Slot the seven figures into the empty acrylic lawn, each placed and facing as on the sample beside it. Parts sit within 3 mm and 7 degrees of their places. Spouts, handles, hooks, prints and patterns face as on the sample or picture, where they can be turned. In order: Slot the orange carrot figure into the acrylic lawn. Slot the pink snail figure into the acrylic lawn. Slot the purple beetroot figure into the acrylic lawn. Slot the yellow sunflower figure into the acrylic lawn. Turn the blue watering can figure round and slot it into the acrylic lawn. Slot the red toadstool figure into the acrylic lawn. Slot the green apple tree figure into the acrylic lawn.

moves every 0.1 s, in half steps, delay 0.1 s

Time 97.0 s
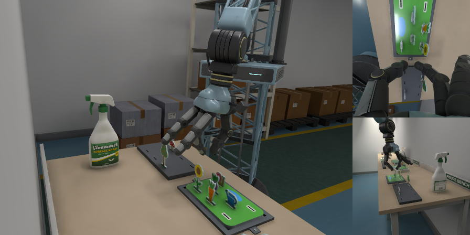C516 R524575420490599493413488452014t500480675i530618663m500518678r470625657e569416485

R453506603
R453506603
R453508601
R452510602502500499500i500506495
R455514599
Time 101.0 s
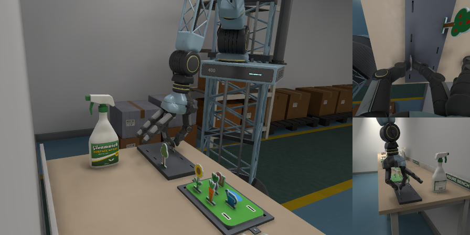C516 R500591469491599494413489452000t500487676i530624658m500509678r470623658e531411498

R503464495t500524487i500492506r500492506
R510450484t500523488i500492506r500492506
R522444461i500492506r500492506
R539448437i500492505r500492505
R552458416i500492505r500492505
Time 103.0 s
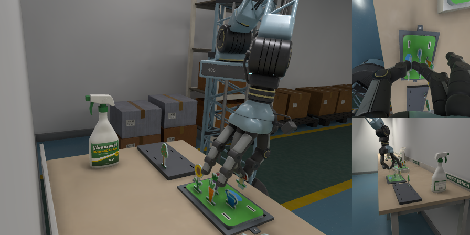C516 R546581393490599495413489452000t500489675i530595677m500508677r470595677e584432475

R517534473
R507524489
R502514499498498501500
hold
R500500500498500501500
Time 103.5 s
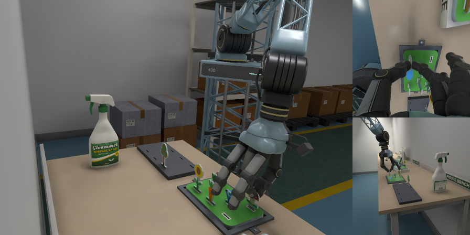C516 R551588386490599494413488452000t500489675i530595677m500508677r470595677e586440471

hold
hold
hold
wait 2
R498500501500500497500
R496500501502500496500
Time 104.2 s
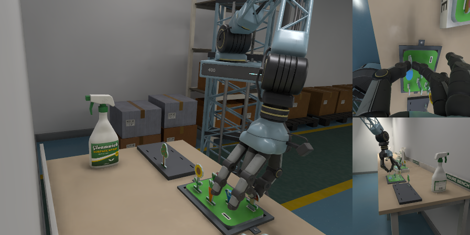C516 R551588386489599494413488452000t500489675i530595677m500508677r470595677e586440471

R494500502502500496500
R496502501
R498504501
R500506500
R500506500
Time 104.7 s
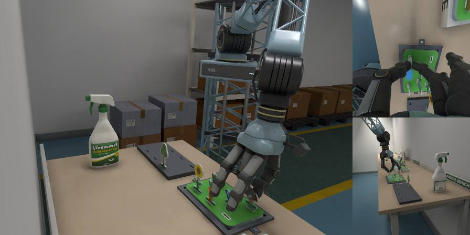C516 R550589386492599494413490452000t500489675i530595677m500508677r470595677e584440470

R500508503
R500510503
R500514503
R500514500
R500516500
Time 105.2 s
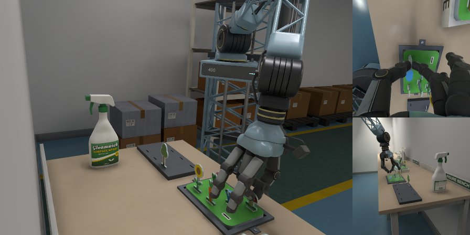C516 R550590386492599494413490452000t500489675i530595677m500509677r470595677e583441470

R498516501
R500518503
R500516503
hold
R500516503
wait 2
R500520503
R500524503
R500524503
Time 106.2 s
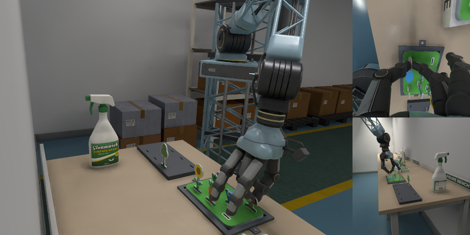C516 R550591386492599494413490452000t500489674i530595677m500509677r470595677e583442469

R500524503
hold
hold
R500516503
R500508503t500517492m500470484
R500504503t500506498m500489496
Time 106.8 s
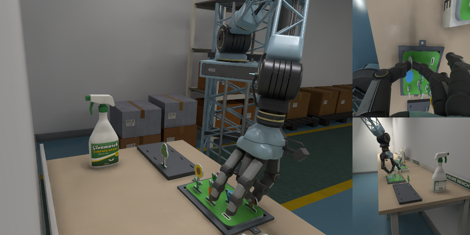C516 R550591386492599494413490452000t500490674i530595677m500509677r470595677e583442469

R500502503t500500499m500499500
Rt500500499m500500499
Rt500500499m500500499
Rt500500499m500500499
Rt500497500m500502500
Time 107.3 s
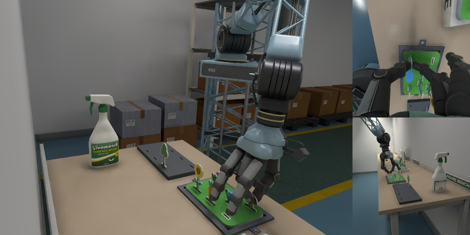C516 R550591386492599494413490452001t500487674i530595677m500511678r470595677e583442469

Rt500493501i500510495m500506500r500510495
R500500500t500491501i500517491m500507500r500517491
Rt500494501i500522486m500505500r500519489
R500492500t500498501i500519487r500516489
R500480500r500512491
R497462503i500508493r500511491
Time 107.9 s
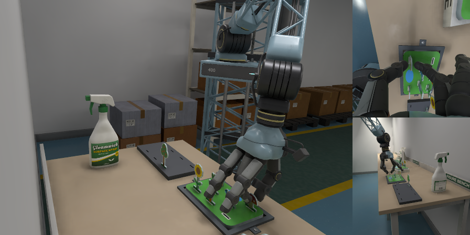C516 R550591386491599495413490452015t500480675i530615665m500518678r470613666e583442469

R491444508i500504496
R475432523i500503497
R452430545r500502498
R430440563
R415454573i500505496
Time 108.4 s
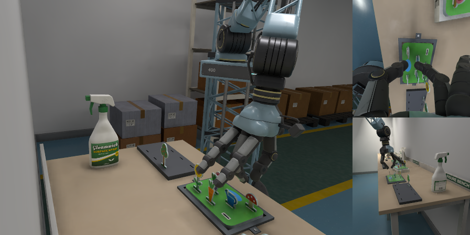C516 R545578391491599494413490452014t500480676i530621661m500518678r470624658e581431475

R412470578e453450534
R408482581e453458531
R410490582i500501499
R407496582
R410500582
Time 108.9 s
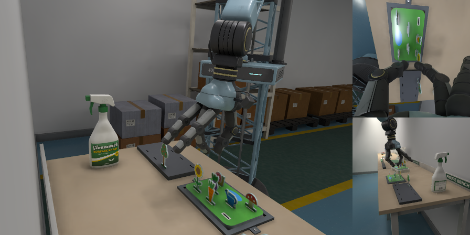C516 R524570410491599494413490452014t500480676i530625657m500518678r470624657e569418484

R411502581
R414506578
R418508573
R429512561501500502500
R447514549
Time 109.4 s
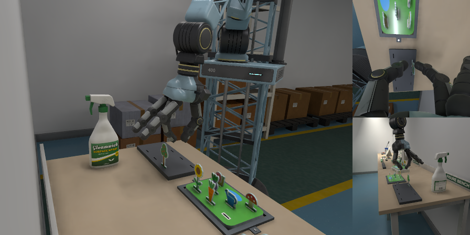C516 R502571430491599494413490452014t500480676i530625657m500518678r470624657e553412491

R467514530
R483512517
R494510505
hold
R500502500
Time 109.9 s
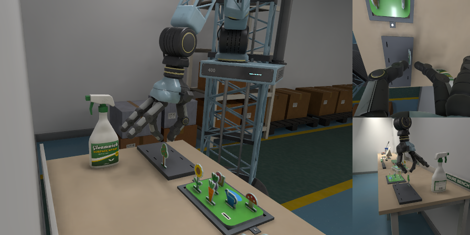C516 R493574437491599495413490452014t500480676i530625657m500518678r470624657e546412492

hold
hold
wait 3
R500508500
R500516500
R501526502
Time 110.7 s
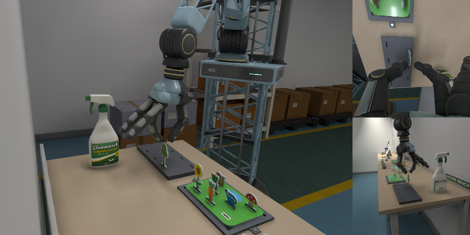C516 R493575437491599495413489452014t500480676i530625657m500518678r470624657e546412491

R501528502
R501526502
R500520500t500502500m500499500
R500514500t500505500m500496500
R498508501
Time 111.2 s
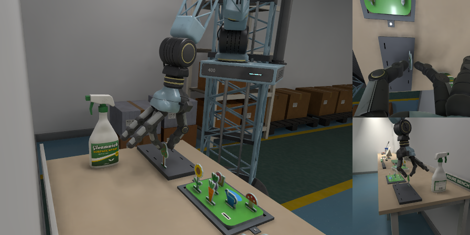C516 R494582437491599495413489452013t500481676i530625657m500518678r470624657e544416489

Rt500505500m500496500
Rt500505500m500496500
Rt500505500m500496500
Rt500505500m500496500
R500500500t500501500m500500501
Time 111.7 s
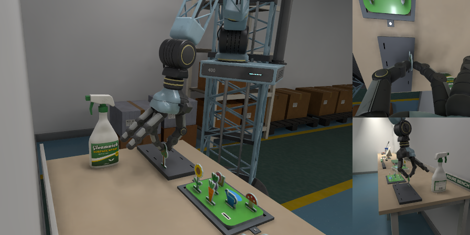C516 R493582437491599495413489452001t500488676i530625657m500512678r470624657e544417488

Rt500509496i500497502m500486494r500497503
Rt500517491i500494505m500472485r500493506
R500494500t500524486i500493506m500462476r500493506
R500482500i500492506m500464478r500492506
R503462497t500524487i500492506m500463478r500492506
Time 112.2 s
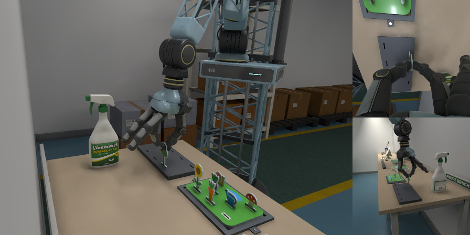C516 R493582437491599495413489452000t500490675i530619662m500510677r470618662e544417488

R505444493i500492506r500492506
R513428479i500492505r500492505
R525418461i500492505r500492505
R541418440i500492505r500492505
R551428424i500492505r500492505
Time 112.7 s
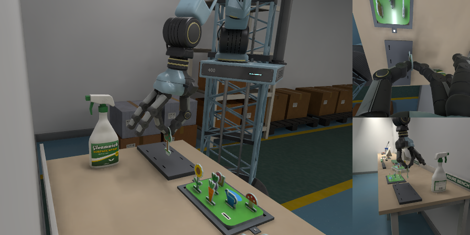C516 R497566432491599494413489452000t500491675i530607670m500510677r470607670e550409494

R560446412i500492505r500492504
R562462405
R565478403498500501500e553528467
R566490401t500523488i500499500r500497501
R566508401
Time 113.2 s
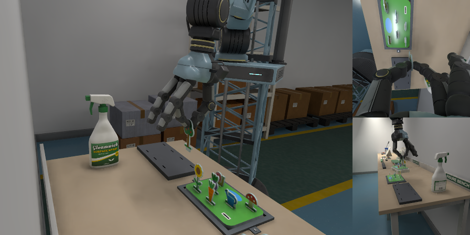C516 R512554410490599494413489452000t500491675i530598676m500510677r470597675e563410491

R566520401
R563536407498500501500i500498500r500498501
R561548411
R552562421i500497501
R542574437
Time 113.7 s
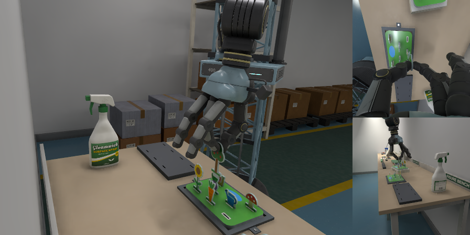C516 R528562386490599495413488452000t500490675i530596676m500510677r470594676e573425479

R527574457
R515564477
R505546491
R502530499
R500514497
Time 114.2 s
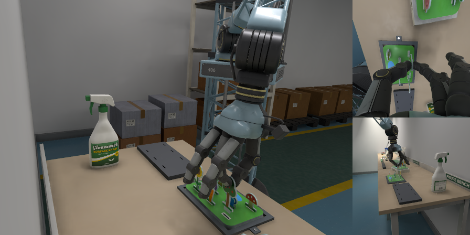C516 R534578378490599494413488452000t500490675i530594676m500510677r470594677e575440470

hold
R498500501
hold
hold
hold
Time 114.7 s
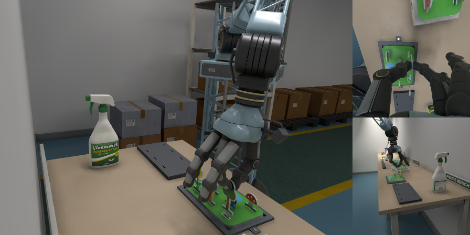C516 R534579378490599494413488452000t500490675i530594676m500510677r470594677e574441469

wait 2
R498500501
R497502503
R497504503
R498506501
R498506501
R498506501
R498506501
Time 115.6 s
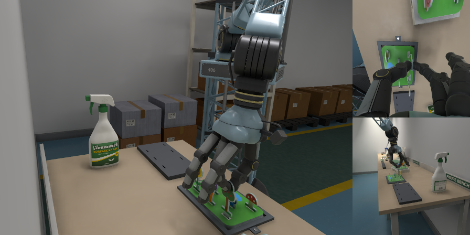C516 R533580378490599494413488452000t500490675i530594676m500510677r470594677e574441469

R500508500
R500510500
R500512500
R500514500
R500516500
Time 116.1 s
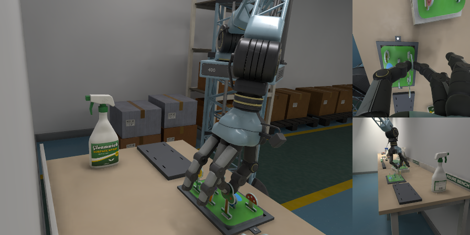C516 R533581378490599494413488452000t500491675i530594676m500510677r470594677e574442468

R498516501
R498516501
R498514501
hold
R501514502
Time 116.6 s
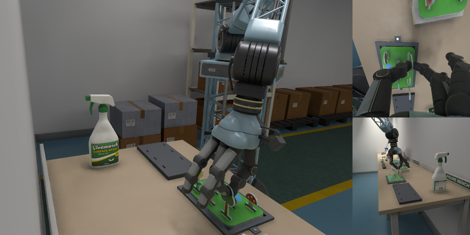C516 R533583378490599493413488452000t500491675i530594676m500510677r470594677e574443468

hold
hold
R498516501
R498520501
hold
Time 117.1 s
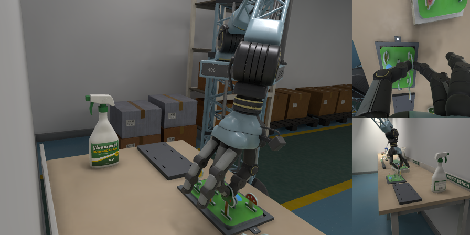C516 R533583378490599493413488452000t500491674i530594676m500510677r470594677e574443468

hold
R501514502
R501508502t500517491m500471485
R501504502t500506497m500489496
R500502503t500499500m500499500
R498502501m500501500
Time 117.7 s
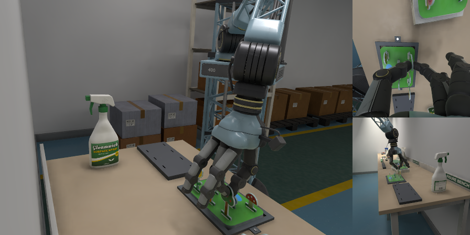C516 R533583378490599494413488452000t500491674i530594676m500511677r470594677e574443468

hold
R500502500t500499500
Rt500497500m500502500
Rt500492500i500510495m500505499r500510495
Rt500491501i500519489m500506500r500517491
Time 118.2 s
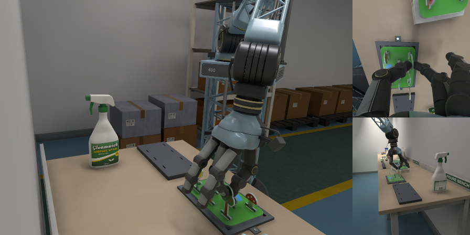C516 R533583378490599494413488452002t500488675i530594676m500513678r470594677e574443468

Rt500493501i500520489m500504500r500517491
R500494500i500519487m500501501r500516490
R500484500i500512491r500515489
R500466500i500509493
R498450501r500508493
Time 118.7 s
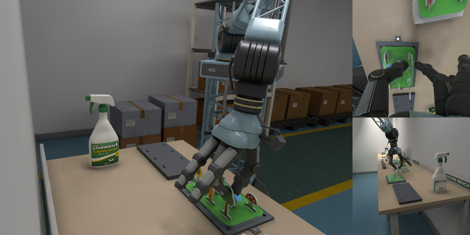C516 R533582378490599494413488452014t500480676i530619662m500518678r470617664e574442468

R498434501
R498418501i500501499
R500418500r500503497
R500432500
R500458500r500504496e510484512
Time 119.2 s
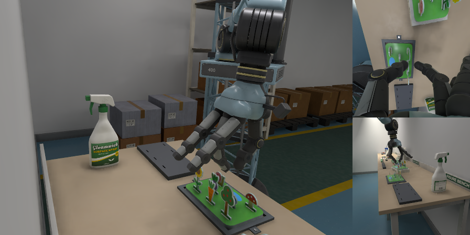C516 R533565378490599493413488452014t500480676i530624657m500518678r470622660e574432474

R500478500e509494505
R502490499e505498503
R500490500r500504496
R498490501r500503497
hold
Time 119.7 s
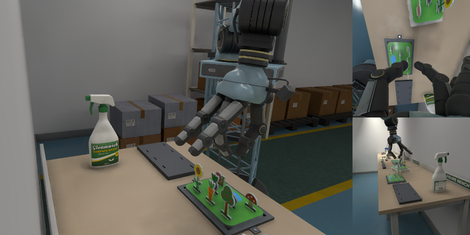C516 R533559378490599494413488452014t500480676i530625657m500518678r470622659e576430476

hold
hold
hold
R500500500
Rr500503497
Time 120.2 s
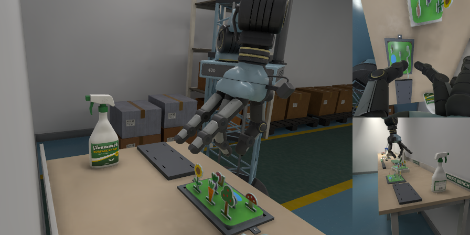C516 R533558378490599494413488452014t500480676i530625657m500518678r470621660e576429476

hold
hold
Rr500503497
hold
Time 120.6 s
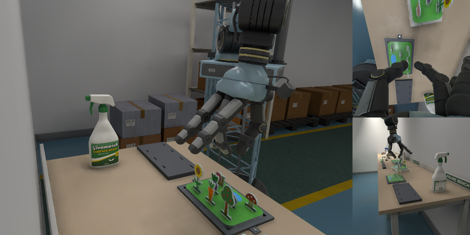C516 R533558378490599494413488452014t500480676i530625657m500518678r470620661e576429476

hold
Rr500503497
hold
Rr500503497
Rr500503497
Rr500503497
hold
Rr500505496
hold
hold
Rr500505496
Rr500505496
done
